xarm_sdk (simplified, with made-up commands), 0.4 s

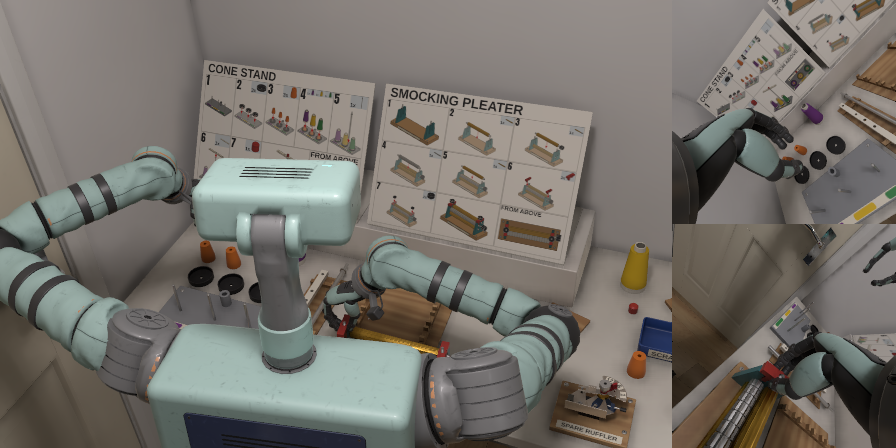R 409 40 904, 0 0 -100, 19 98 0, 9, tips 12 29 104, 20 50 105, 5 52 105. L 490 310 1068, 0 0 -100, -98 17 0, 25, tips 13 -20 104, 20 -58 105, 6 -58 105. Base. Camera -598 -271 1998, 75 23 -63, 22 -97 -9
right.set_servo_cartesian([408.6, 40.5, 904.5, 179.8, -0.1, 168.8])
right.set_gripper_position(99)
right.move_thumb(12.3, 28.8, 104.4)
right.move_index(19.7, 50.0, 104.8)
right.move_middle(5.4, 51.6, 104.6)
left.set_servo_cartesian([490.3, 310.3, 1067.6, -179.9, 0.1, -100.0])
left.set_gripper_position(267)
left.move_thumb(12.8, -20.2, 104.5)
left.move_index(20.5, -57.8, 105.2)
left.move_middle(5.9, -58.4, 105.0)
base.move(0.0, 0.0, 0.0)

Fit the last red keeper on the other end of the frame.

right.set_servo_cartesian([408.0, 40.3, 900.0, 179.8, -0.1, 168.8])
right.set_gripper_position(0)
right.move_thumb(13.9, 42.6, 99.7)
right.move_index(18.3, 43.6, 102.7)
right.move_middle(4.7, 45.2, 101.4)
left.set_servo_cartesian([490.1, 310.6, 1067.6, -179.8, 0.1, -99.9])
left.set_gripper_position(264)
left.move_thumb(12.6, -20.0, 104.5)
left.move_index(20.0, -57.8, 105.3)
base.move(0.0, 0.1, 0.0)
